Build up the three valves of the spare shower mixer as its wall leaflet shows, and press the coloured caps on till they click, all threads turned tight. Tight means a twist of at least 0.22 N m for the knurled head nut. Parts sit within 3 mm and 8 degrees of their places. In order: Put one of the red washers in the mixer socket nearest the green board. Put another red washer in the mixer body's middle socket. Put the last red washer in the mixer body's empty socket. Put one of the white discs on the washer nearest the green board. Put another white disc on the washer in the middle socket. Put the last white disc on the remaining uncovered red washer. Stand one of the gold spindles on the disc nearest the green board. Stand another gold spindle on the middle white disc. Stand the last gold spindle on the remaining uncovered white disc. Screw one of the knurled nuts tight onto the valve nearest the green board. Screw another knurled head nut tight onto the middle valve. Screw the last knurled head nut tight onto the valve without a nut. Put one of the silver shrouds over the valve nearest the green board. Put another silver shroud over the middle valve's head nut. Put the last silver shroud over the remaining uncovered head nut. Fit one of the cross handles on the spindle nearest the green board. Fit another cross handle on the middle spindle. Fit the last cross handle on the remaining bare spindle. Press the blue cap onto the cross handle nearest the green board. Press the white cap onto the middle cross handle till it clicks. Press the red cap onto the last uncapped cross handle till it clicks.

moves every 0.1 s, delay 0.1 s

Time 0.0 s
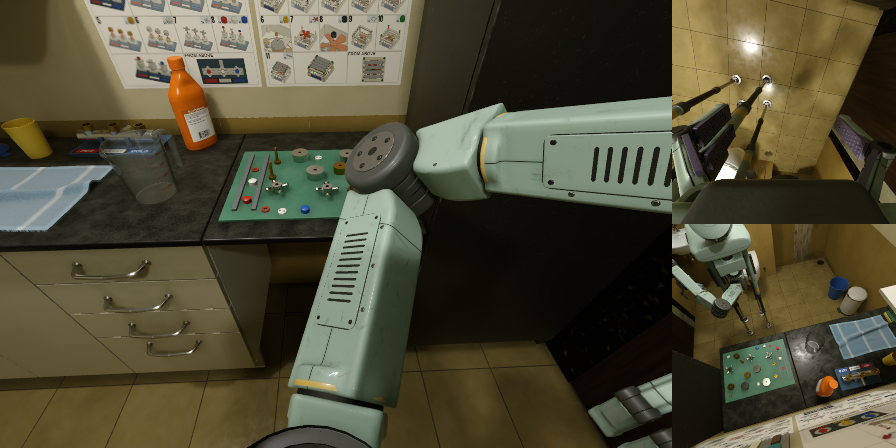C542 R572573268500600500597500522120e517551328 E487542

hold
E510493
E535476
E565457
E585443
E583444
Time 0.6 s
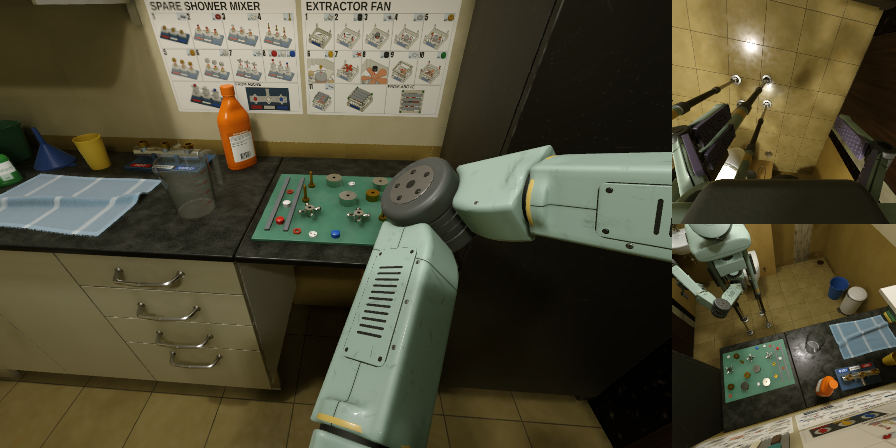C536 R577575255500600500600500506120e533553323 E497536

E560460
hold
hold
hold
hold
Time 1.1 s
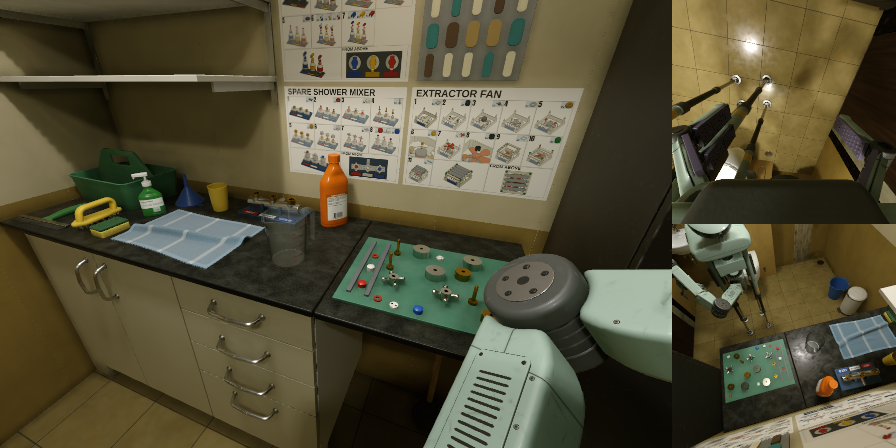C526 R582579233500600500598500481120e557557311 E512526

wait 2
R499498499497501502460e494496503
R498496498493501505460e488493506
R497493497490502508460e486494508
R496491496488503509460e488499508
R496488496486503510460e495508507
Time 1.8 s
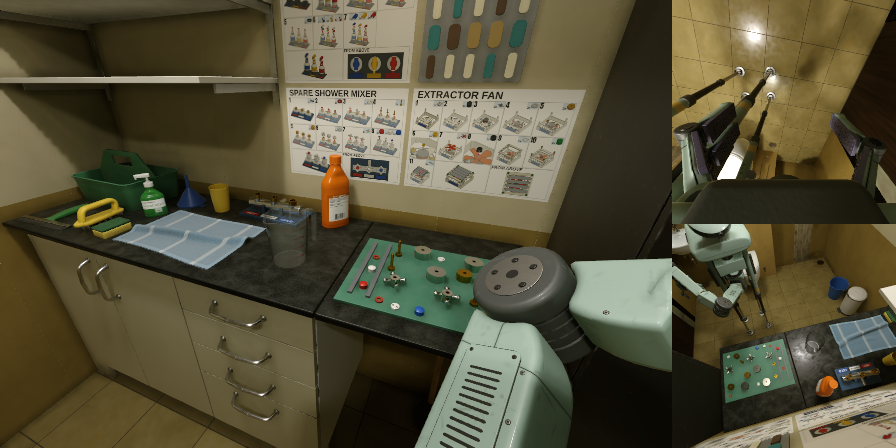C526 R581577233493599491598505479108e553555313 E512526

R496487496484503511460e495510508
R496485497483503511460e492507508
R496483498483504510460e496511507
R497481499484504509460
R497479499483504509500
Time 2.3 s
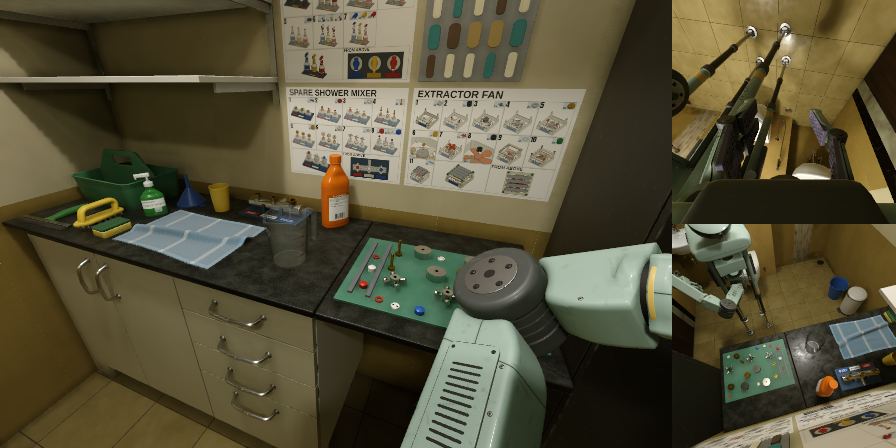C526 R579569231473588462594516468058e550561317 E512526

R497479500483504509500
R496476501483505509500
R496474503484505509500
R496473504483505508500
R495472505483506508500
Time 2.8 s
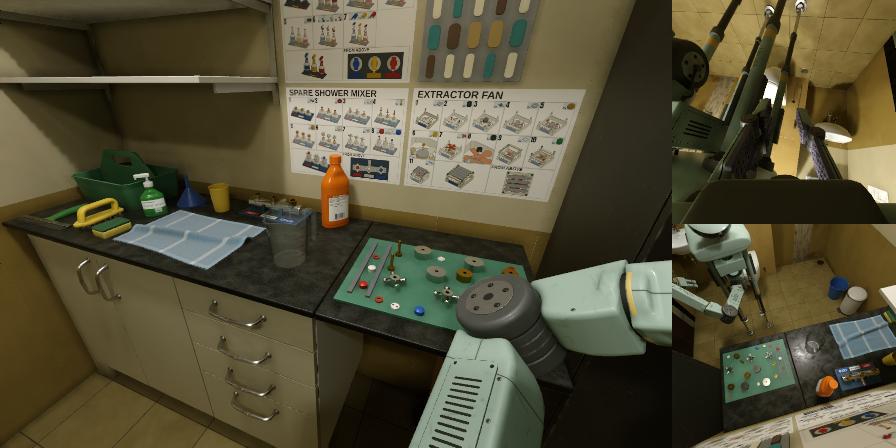C526 R577557231457570443588519457032e553569318 E512526

R494471506484507509500
R493470508485507509500
R492469511485508509500
R490469513485510509500
R489470514486511509500
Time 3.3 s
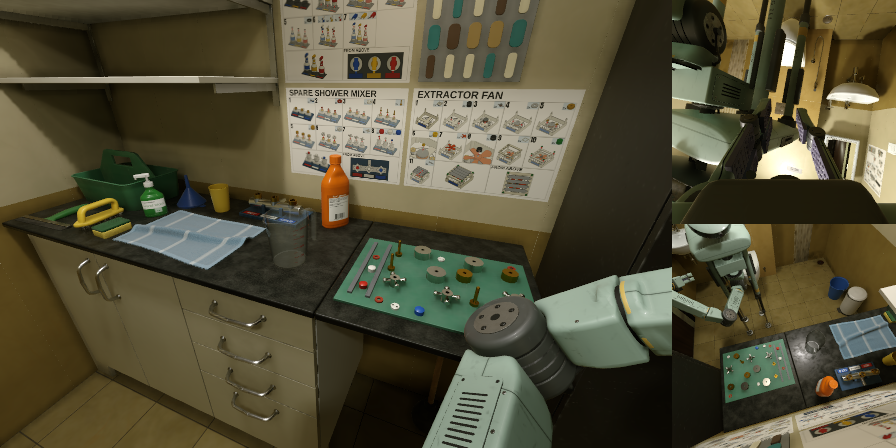C526 R573540236439540432578516439032e558578316 E512526

R488471517487513508500
R487473520489514508500
R485476523491516508500
R485480526492517507500
R486486528494518505500
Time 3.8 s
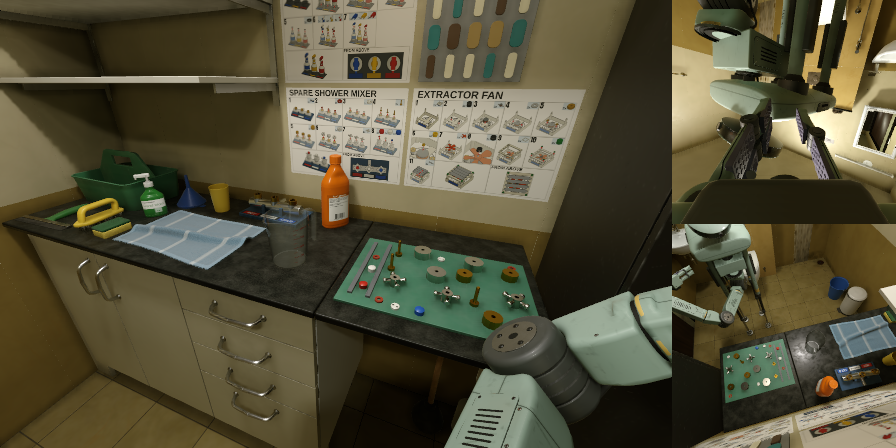C526 R566525247419517444558511419032e564582312 E512526

R487490529495519503500
R488496530496520501500e514509489
R488500532497520500500
R490506533498520497500e539540451
R492512533498519495500e553550424
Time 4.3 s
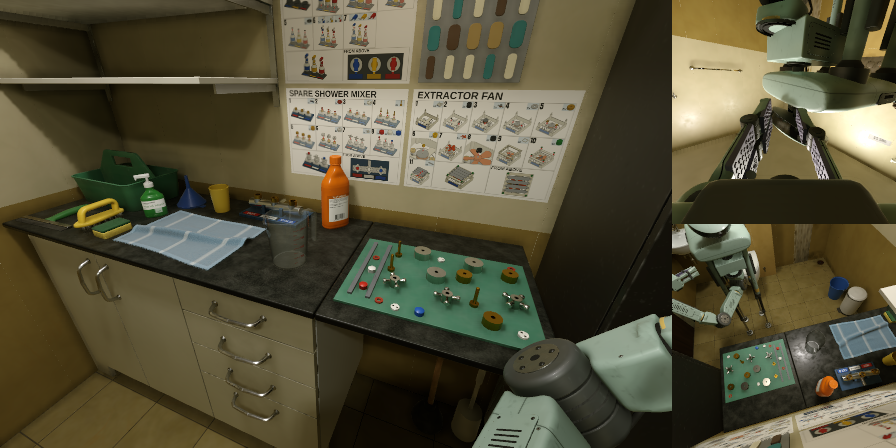C526 R559522262405511470530506405032e568586307 E512526

R497519532498519494500e546540415
R496522531498518492500e533523420
R497527529497516490500e525512421
R499530527496515488500e518501426
R500532525495514486500e511495434
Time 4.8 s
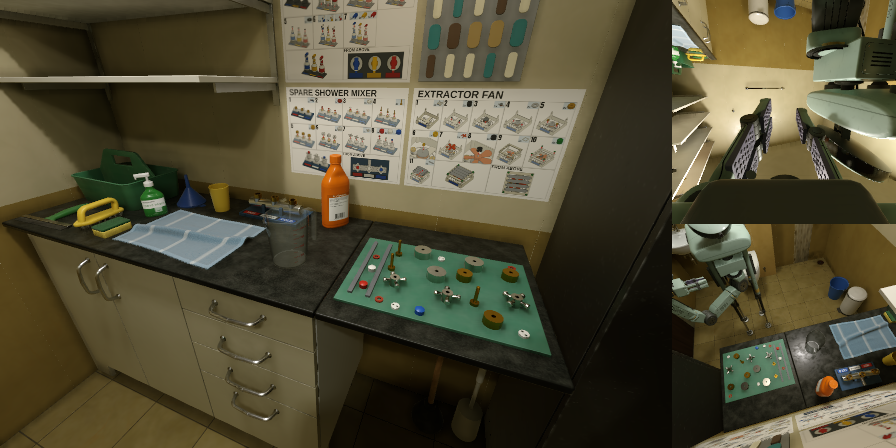C526 R556533280403526503497498400032e591603260 E512526

R501533523494513485500e507488442
R502535521493512484500e504484450
R502534518493510484500e501484458
R503533515493509483500e499483464
R503532513493508483500e498482470
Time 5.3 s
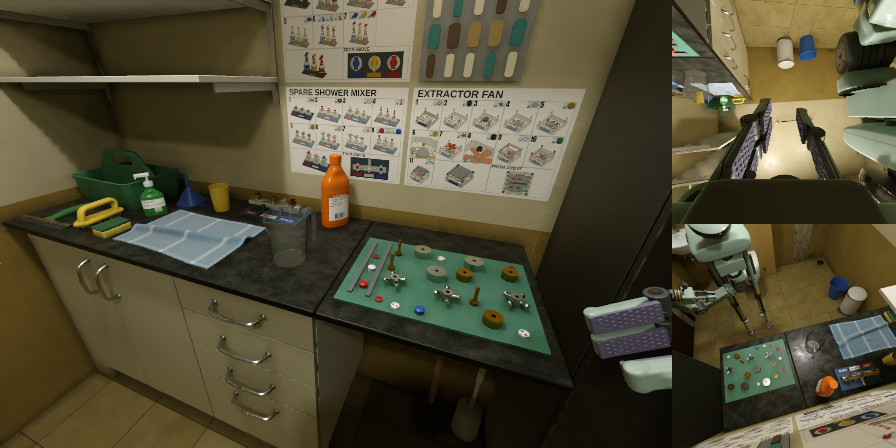C526 R557549291414549516477491403032e593597239 E512526

R504532511493507483500e498481476
R505531510492506483500e497476476
R506529509492506482500e495469474
R506526507493505482500e493465474
R507525506493505482500e491463476
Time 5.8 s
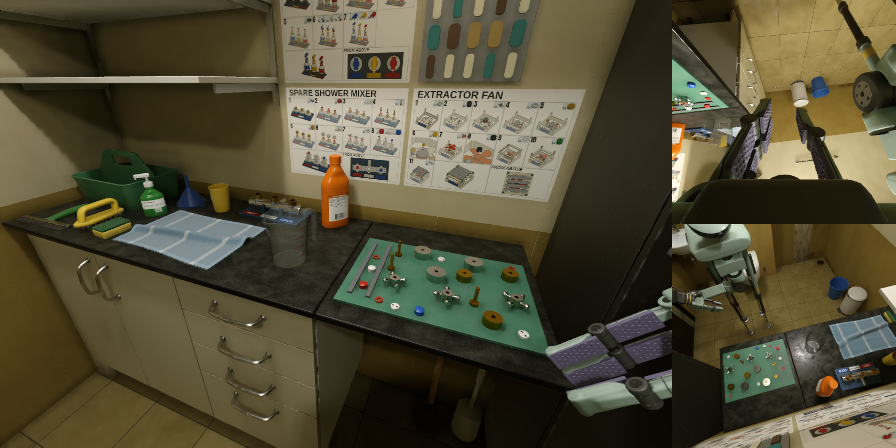C526 R560567298439578516460488409032e591581222 E512526

R508523505493505482500e489459479
R509523504493504482500e486456480
R510521503493504482500e483453483
R511519503494503482500e483457488
R511516502495503482500
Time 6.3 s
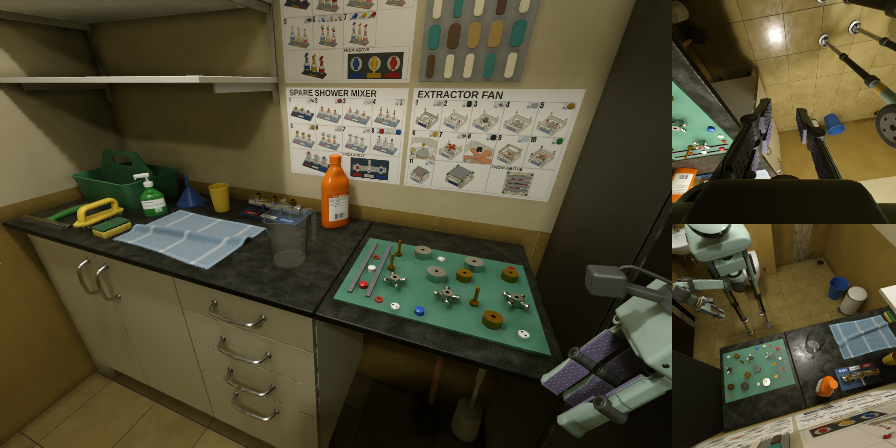C526 R564580300468595508450490414032e584559213 E512526

R511513502495502482500
R511511501496502483500
R509508501497502487500
R507506500498501490500
R504503500499500494500
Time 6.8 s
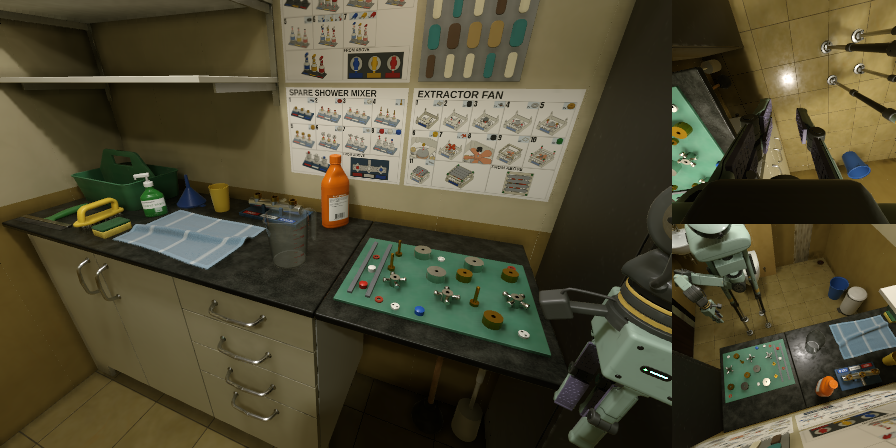C526 R570586301496600501446499416032e581552214 E512526

hold
hold
hold
R500498500
R500491500e499490500
R500483500e499481500
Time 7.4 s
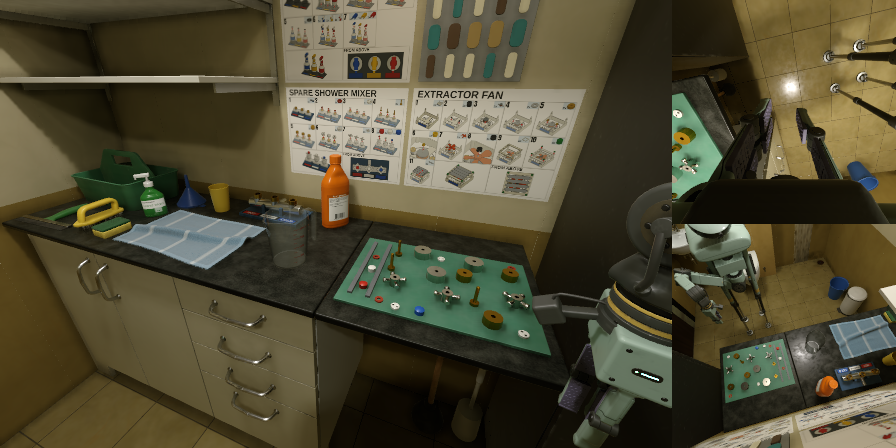C526 R571586301500600500446500416032e580550214 E512526

R500479500e500478500
R500483500e501481500
R500489500e500487500
Re500495501
hold
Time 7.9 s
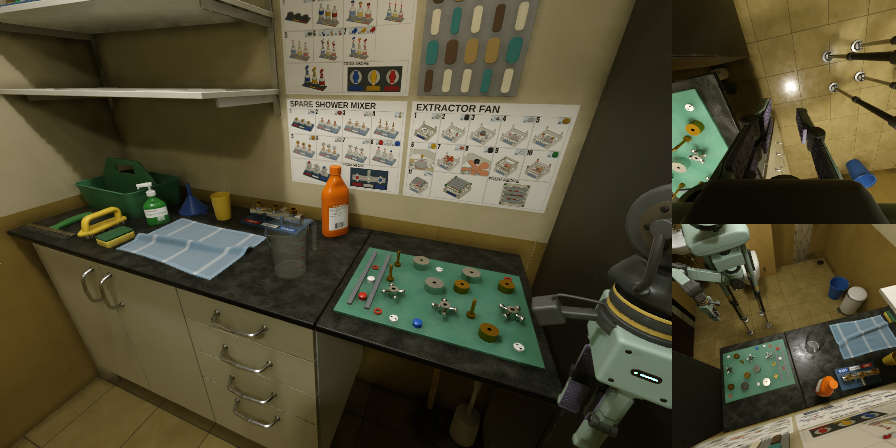C526 R571587301500600500446500416032e581551214 E512526

hold
hold
Re505509504
Re508514506
hold
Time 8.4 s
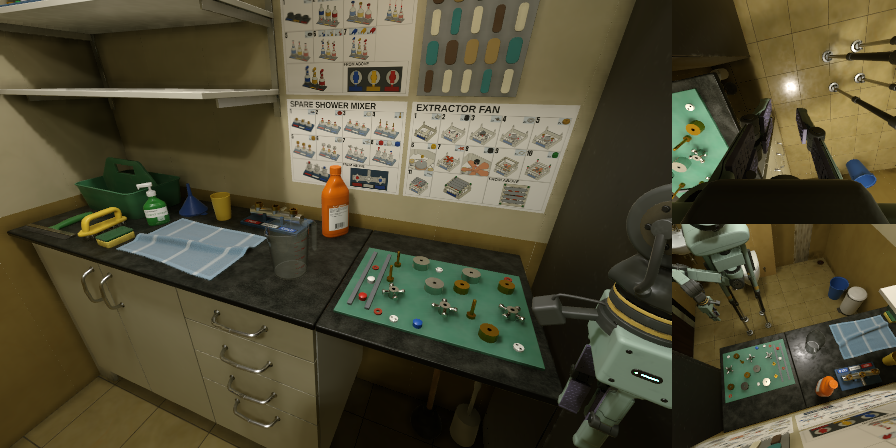C526 R571587301500600500446500416032e581552215 E512526

hold
hold
hold
B502503499
B506507497
B510511495
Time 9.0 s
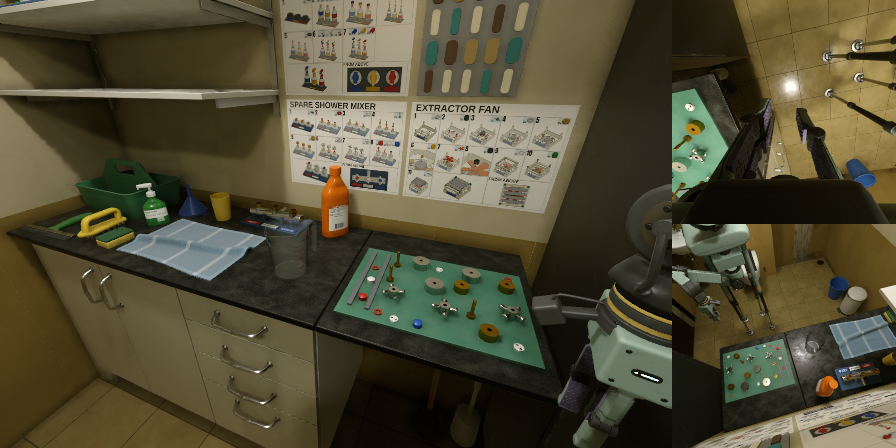C526 R571587301500600500446500416032e582554216 E512526

B514515494
B518520492
B521523490
B524526489
B527530488
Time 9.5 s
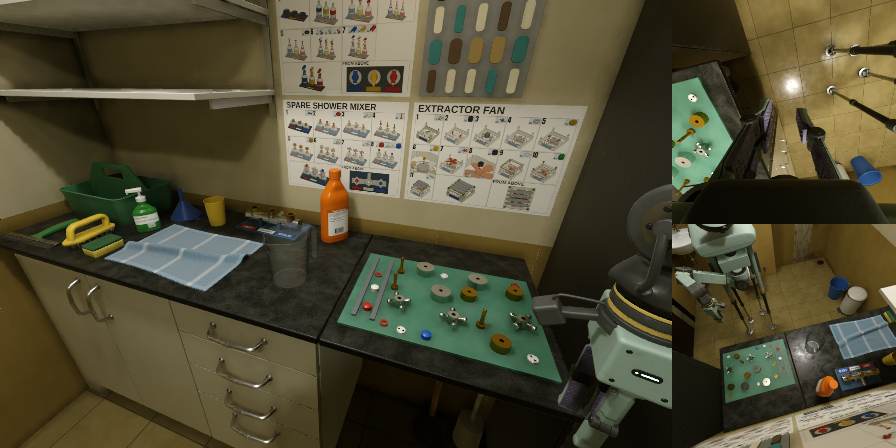C526 R571587301500600500446500416032e583554215 E512526

B530534486
B532535485
B534537484
B536539484
B537541483
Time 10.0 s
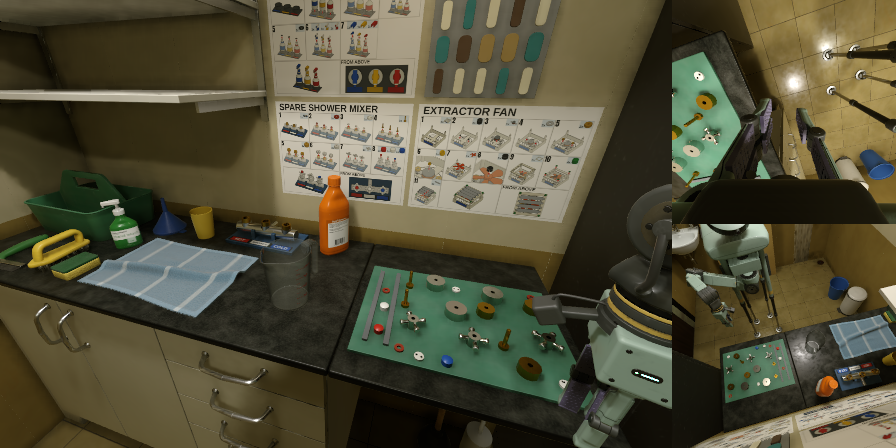C526 R571587301500600500446500416032e582554215 E512526

B540543482
B540544481
B541545481
B540544482
B539542482
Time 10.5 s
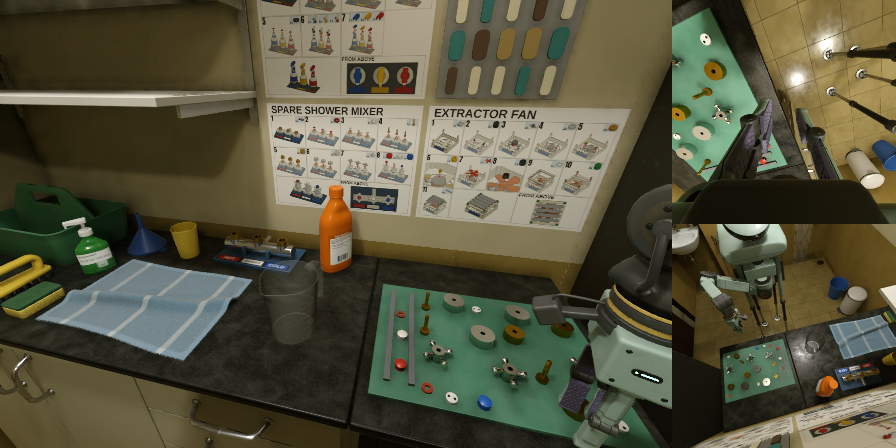C526 R571587301500600500446500416032e583554215 E512526

B538542482
B537541483
B536540484
B535538484
B532535485
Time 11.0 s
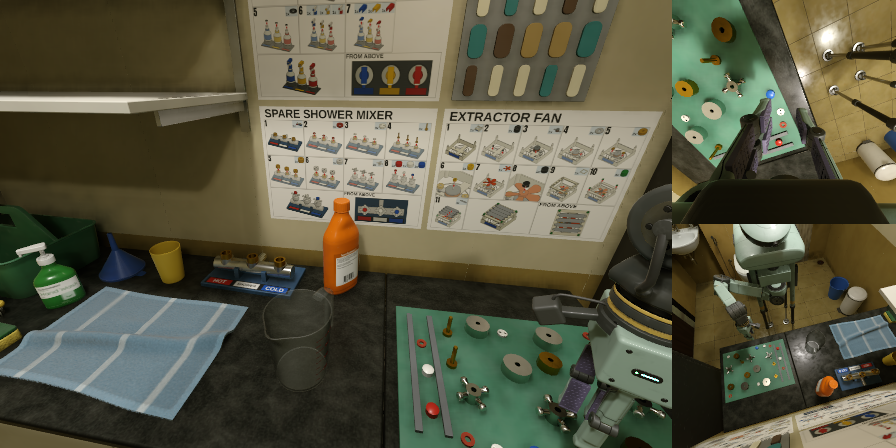C526 R571587301500600500446500416032e583554215 E512526

B530533486
B526529488
B523526489
B521523490
B518520492
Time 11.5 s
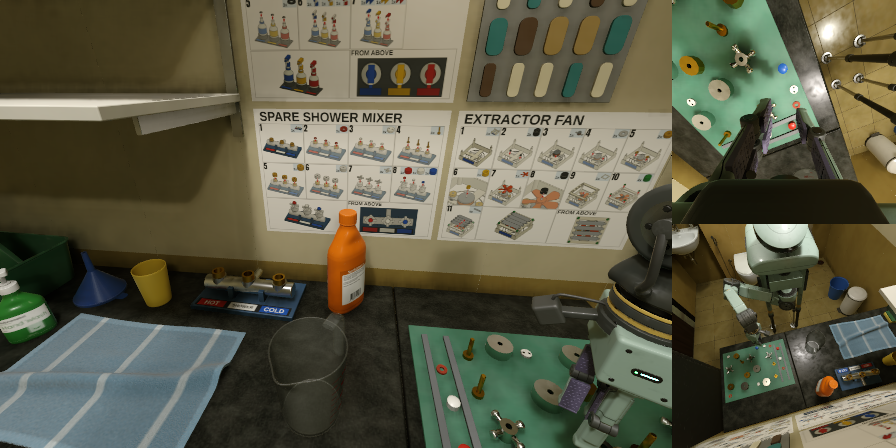C526 R571587301500600500446500416032e583554215 E512526

B514516494
B509511496
B506506497
hold
hold
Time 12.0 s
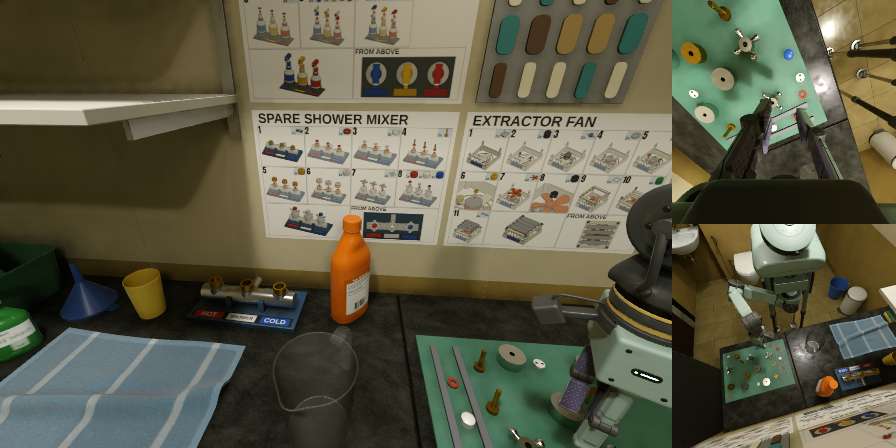C526 R571587301500600500446500416032e583554215 E512526

hold
hold
hold
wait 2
E491502
E468511
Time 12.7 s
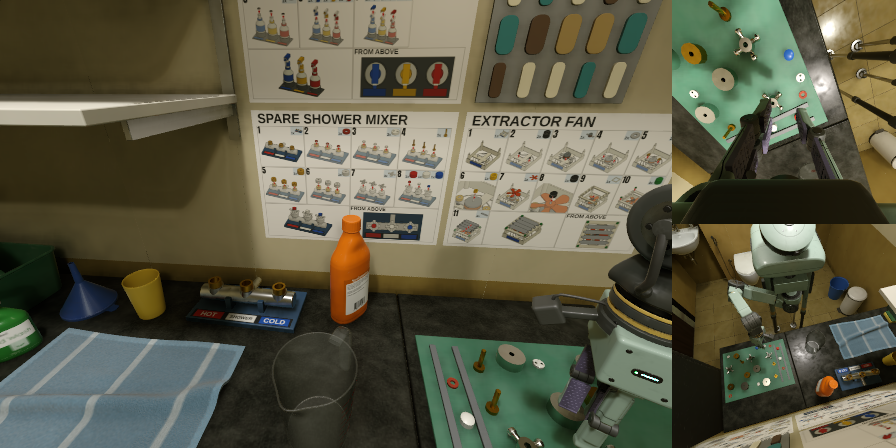C526 R571587301500600500446500416032e583554216 E511526

E438521
E416529
E413530
E433523
hold
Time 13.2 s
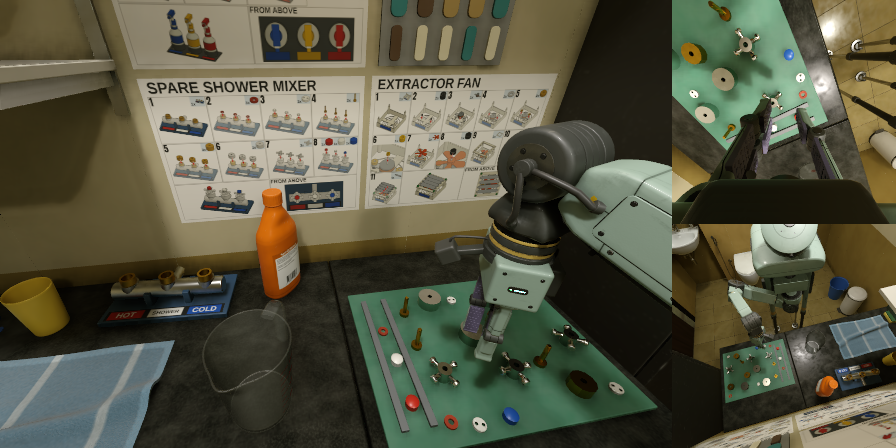C533 R542584321500600500477500403032e582552245 E492533

hold
hold
hold
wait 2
R500501500
R499504497
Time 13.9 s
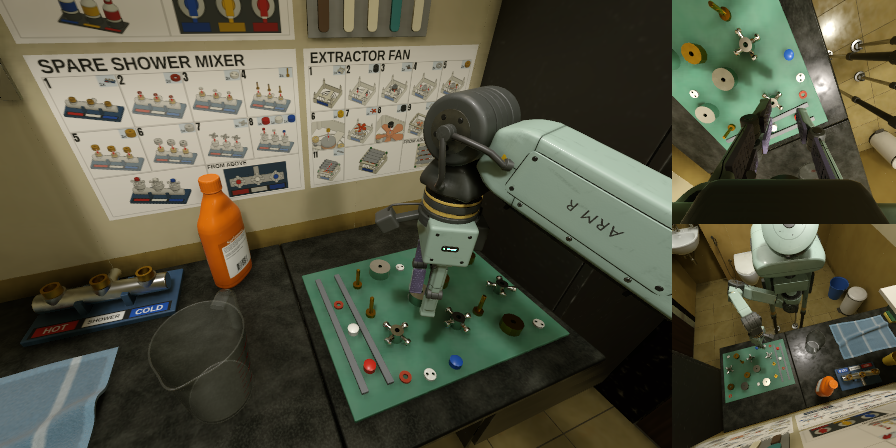C535 R533584324500600500486500401032e580551252 E487534

R497510494
R495519489500498500500
R493528485500497500500
R492534482500496500500e503508482
R491537481500495500500e501502478
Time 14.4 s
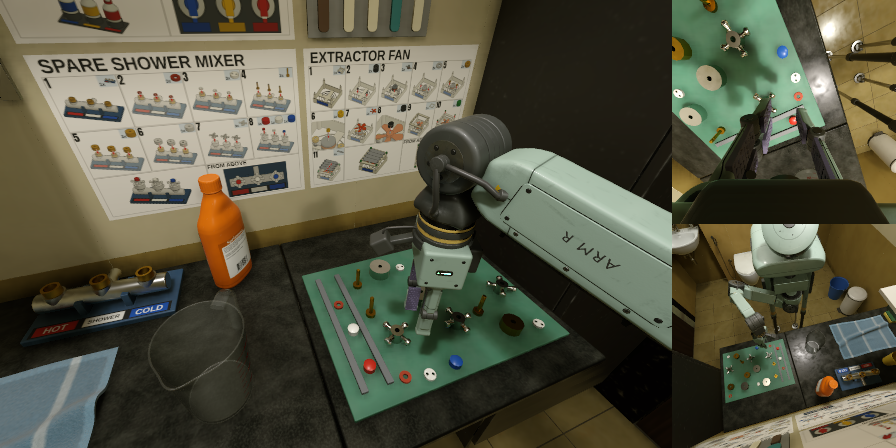C535 R530593319500600500489500401032e582556247 E487534

R493533485499496500500e502504484
R496529491e503509493
R499521496500499501500
R499513498
R500507499
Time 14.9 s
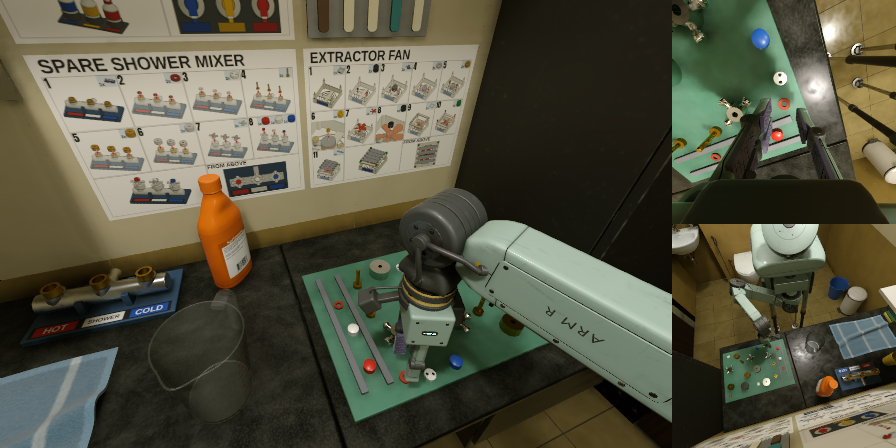C535 R528609313500600500494500400032e583559242 E487534

hold
hold
hold
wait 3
R500503500
R500507500
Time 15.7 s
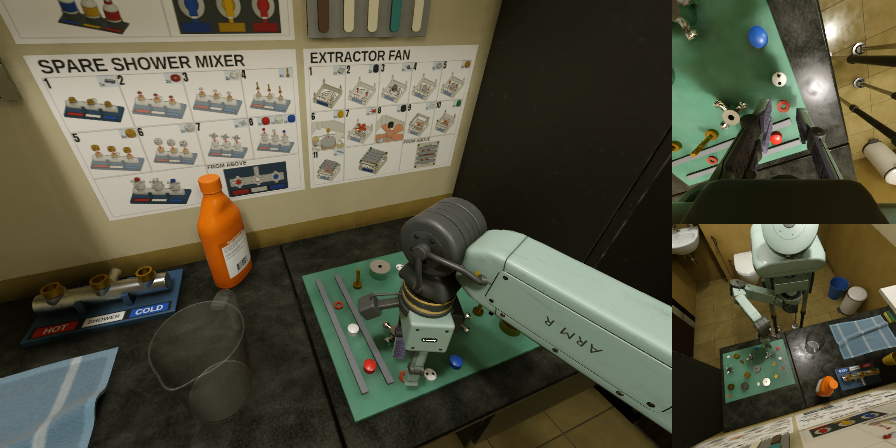C535 R528610313500600500494500400032e583560242 E487534

R500512500
R500515500
R500513500
R500509500
R500505500
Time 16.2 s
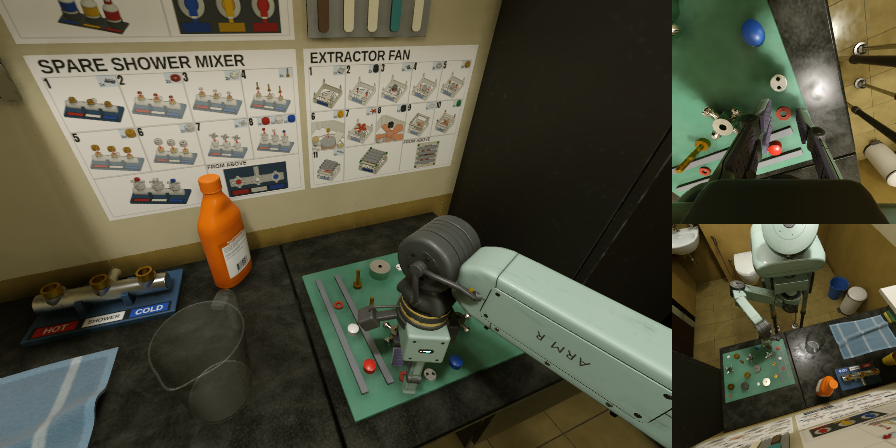C535 R528616313500600500494500400032e584563242 E487534

R500504500
hold
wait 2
R500501500500500500490
R500501500500500500490
R500501500500500500490
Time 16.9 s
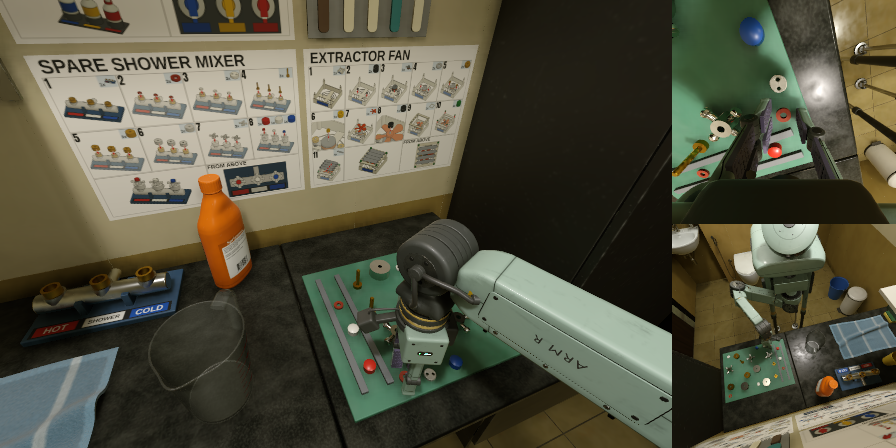C535 R528617313500600500495500400028e584563242 E487534

R500500500500500500488
R500500500
hold
hold
R500500500500500500497
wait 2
R498494501
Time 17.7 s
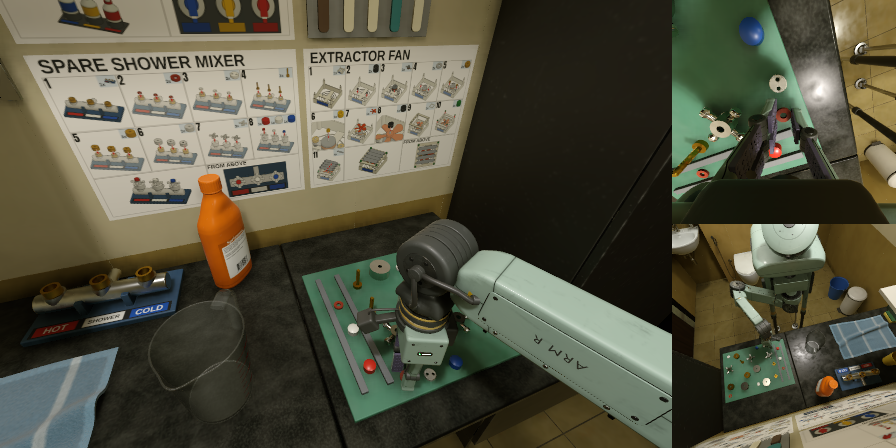C535 R528617313500600500495500400018e584563242 E487534

R494486503500499500500
R486476508500496500500
R476469513500492500500
R468465516500487500500
R464464518500483500500
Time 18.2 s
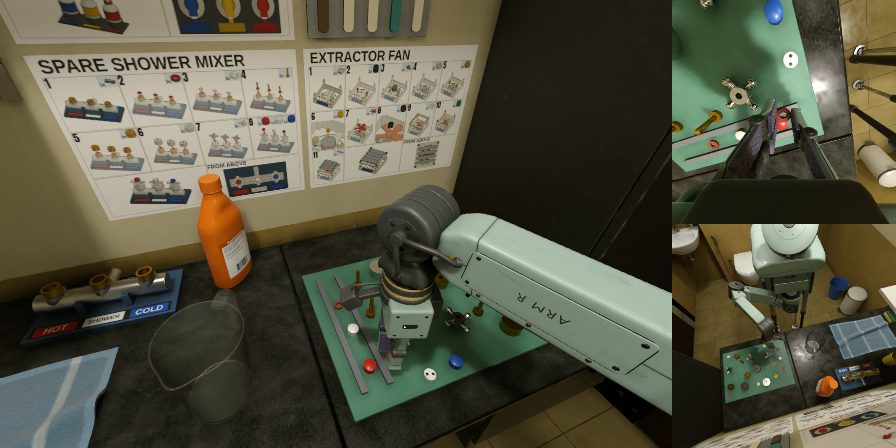C535 R519604318500600500506500400018e581555254 E487534

R460464520500481500500
R458467521500481500500
R457471520500482500500
R455472521500481500500e474494556
R453475521500481500500e470498557
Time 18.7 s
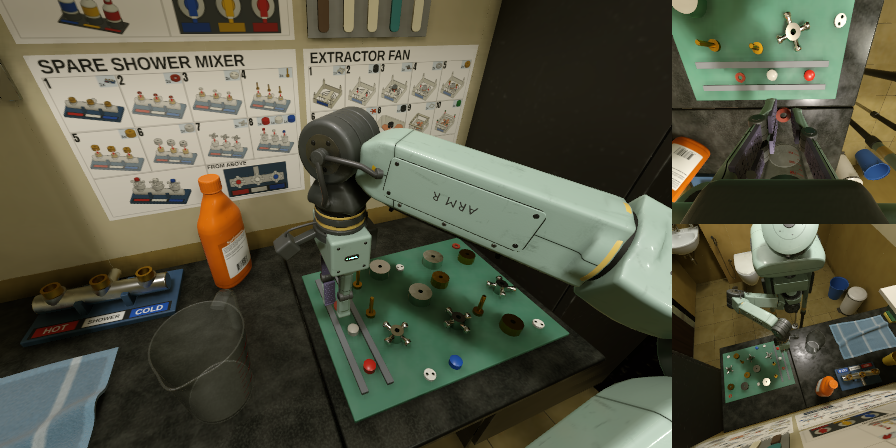C535 R496586329501600500540500408018e570546281 E487534

R452478522500481501500e466493550
R452480521500481501500
R450483521500481500500
R449489520500481500500
R447492518501481501500
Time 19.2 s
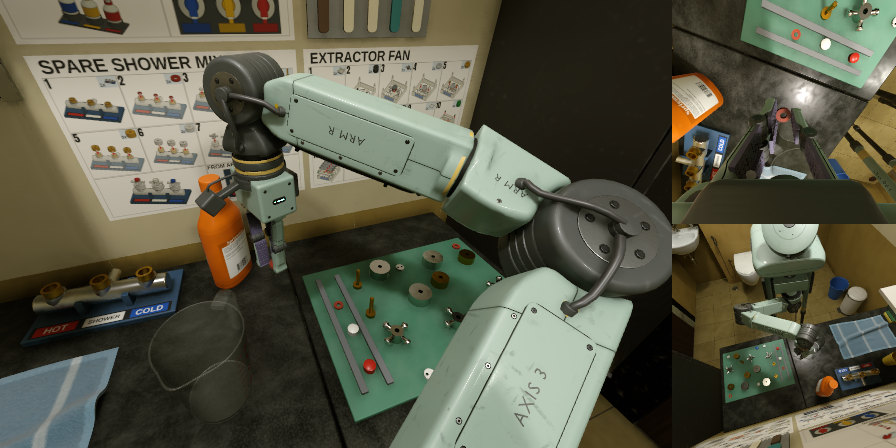C535 R472577339501600499567499426018e553542301 E487534

R446498515501481501500
R446503513501481500500
R446508510501482500500
R445511508501481501500
R444514506501480501500
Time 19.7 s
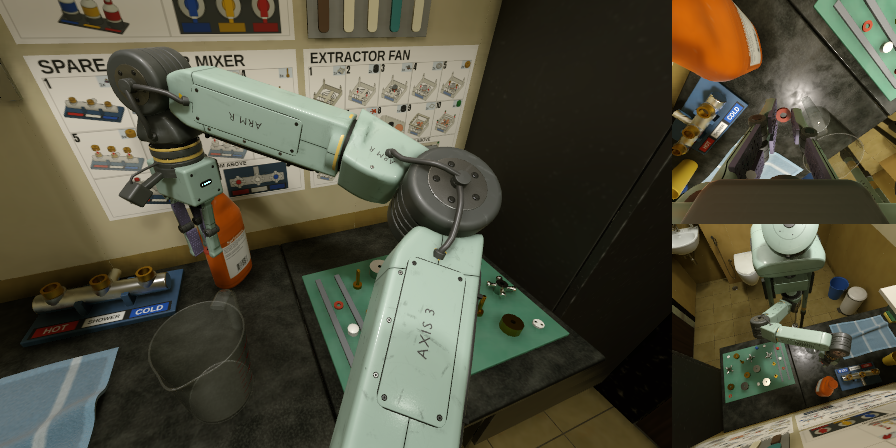C535 R439578346501600499590499457018e522543321 E487534

R446517504501481501500
R446520503500480501500
R447521502500480501500
R451522501501482501500
R457521500501484501500
